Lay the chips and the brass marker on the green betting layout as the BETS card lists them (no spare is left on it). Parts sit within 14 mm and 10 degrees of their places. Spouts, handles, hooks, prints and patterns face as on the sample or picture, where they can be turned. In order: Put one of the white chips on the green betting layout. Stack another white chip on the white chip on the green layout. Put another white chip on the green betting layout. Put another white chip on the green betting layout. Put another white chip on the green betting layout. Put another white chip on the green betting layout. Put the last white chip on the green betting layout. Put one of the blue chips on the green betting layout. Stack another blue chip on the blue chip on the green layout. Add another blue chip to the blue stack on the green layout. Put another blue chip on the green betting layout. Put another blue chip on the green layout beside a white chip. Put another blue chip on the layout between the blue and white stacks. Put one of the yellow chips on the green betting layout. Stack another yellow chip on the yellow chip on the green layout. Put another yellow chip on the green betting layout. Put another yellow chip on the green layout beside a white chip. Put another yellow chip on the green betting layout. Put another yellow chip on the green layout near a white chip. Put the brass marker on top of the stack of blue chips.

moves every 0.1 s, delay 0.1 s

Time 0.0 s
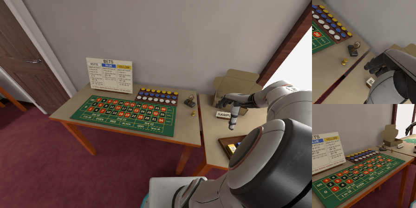C544 R601627356500600499499501600136t521485675i530648677m506649678r482650673l460647646e535533255

hold
B502503500
B508511500
B517523500
B525534501
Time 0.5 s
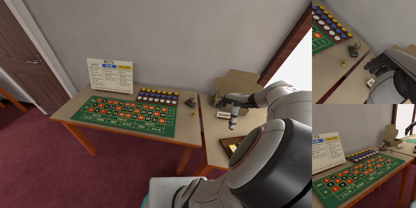C544 R601627356499600500499500600136t521484675i530648677m506649678r482650673l460647646e535533255

B530541501
B534547501
R500500500 B536550501
B535549501
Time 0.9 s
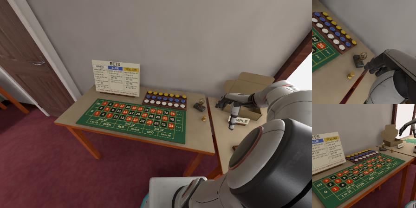C544 R601627356499600500499500600136t521484675i530648677m506649678r482650673l460647646e537533253

B533545501
B529540500
B523532500
B516523500
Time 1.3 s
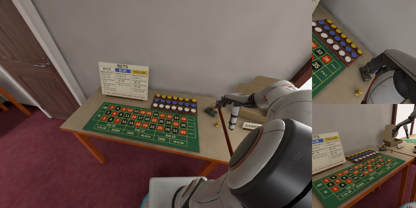C544 R601627356500600499499501600136t521484675i530648677m506649678r482650673l460647646e537533253

B508511501
hold
hold
hold
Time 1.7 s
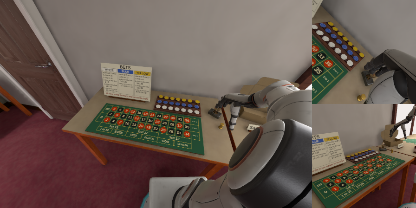C544 R601627356500600499499501600136t521484675i530648677m506649678r482650673l460647646e535533255

hold
hold
Ri499500500m500496500
Ri497500500m500472496r500482502l500495503
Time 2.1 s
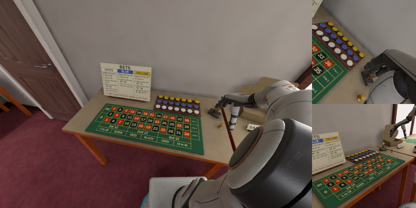C544 R601627356500600499499501600136t521484675i530648677m506649678r482650673l460647646e535533255

Ri494500500m501433475r500445491l503462510
Ri493500499m502423441r502415454l509421491
Rm503449437r504431429l510417449
Rm502482457r502470439l505452434
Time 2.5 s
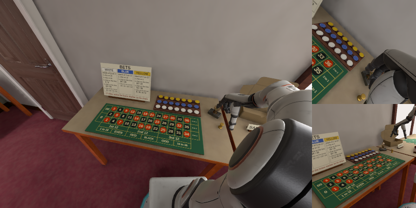C544 R601627356500600499499501600102t521484675i523645677m507569634r484571644l467581648e535533255

Rr501495472l500491455
Rm500499495r501500494l499503482
Rt500501500i500501500r501500494l501502493
R497500502t500506501i500495500
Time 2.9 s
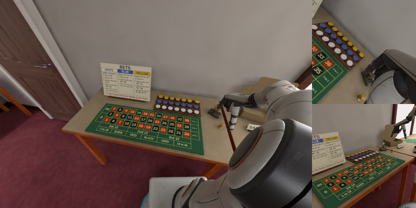C544 R601627356500600499499501600097t521484675i522643678m509562606r486557600l469555587e535533255

R493500505t500511501i500490500
R487500511t500515501i500488500
R481501517500499500500t500513501i500489500
R473502523t500512500i500488500
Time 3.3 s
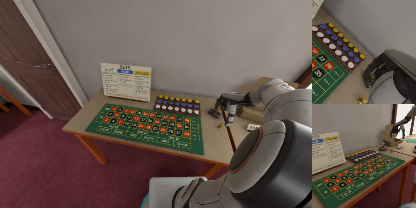C544 R597627360499600499499501600076t522499677i522631678m509562606r486557594l470556585e535533255

R466502528501499500500t500512500i500489500
R461502532501499500500t500510500i500489500
R460502533501498500500t500511500i500488494
R459503534t500509498i499488488
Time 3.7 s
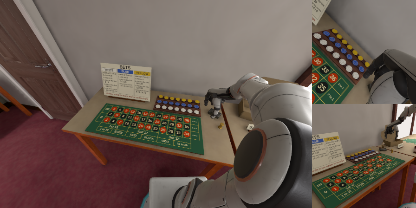C544 R582628372500600498497502600055t522512677i522616678m509562606r486557594l470556585e536533255

R459502535t500509495i501489481
R459502535502499501500t500509489i500496491
R459502534502498501500t501509484i502497492
R458502535t500505489i501499496
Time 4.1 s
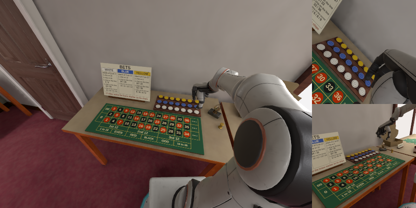C544 R565630387500600498495502600035t522526669i522604661m509562606r486557594l470556585e539533261

R458502535502499500500t501504490
R458502535501498500500t499502500i500498499m500500499r500500499
R458502535t500499501i499500500m500501500
R459502535502499501500t500500501i500499500
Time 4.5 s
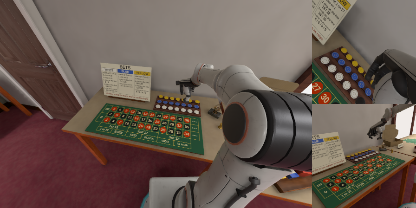C544 R547631403501600498493502600029t522531659i523601657m509562605r486557594l470556584e540534272

R459502534502499501500t500499499i500501501m500500501
R460502533502499501500t501502495i500501500
R462502533502499501500
R468501528502499501500
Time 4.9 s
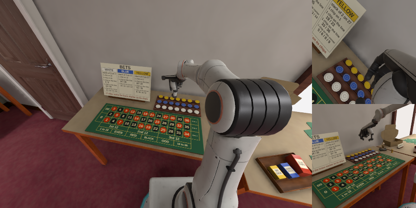C544 R530633418500600499492501600029t523531657i523602657m509562606r486557593l470556584e538537285

R474501522501499501500
R481500516
R487500511
R494499505
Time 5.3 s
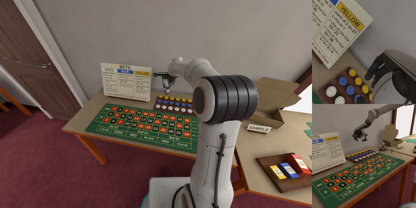C544 R519633427500600499490501600029t523532655i523602657m509562606r486557593l470556584e535541295

hold
R501499499501499500500
R501499499
hold
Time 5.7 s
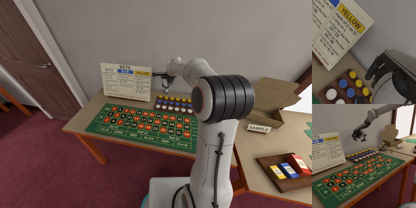C544 R518633428500600500490500599029t523532655i523602657m509562606r486557593l470556584e535542296

hold
hold
hold
R502498498
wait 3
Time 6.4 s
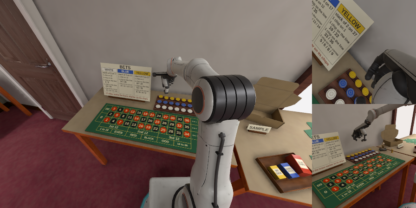C544 R518633428500600500490500599029t523532655i523602657m509562606r486557593l470556584e535541295

R501500499
R501503499e500504500
R501509499e500510500
R501515499e500516500
R500520499e500519500
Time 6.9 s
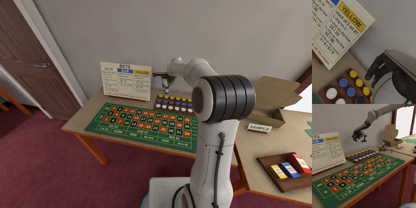C544 R518633428500600500490500599029t523532655i523602657m509562606r486557593l470556584e535541296

R500524499e500521501
R500524499e500521501
R501520499e500520500
R501518499e500520499
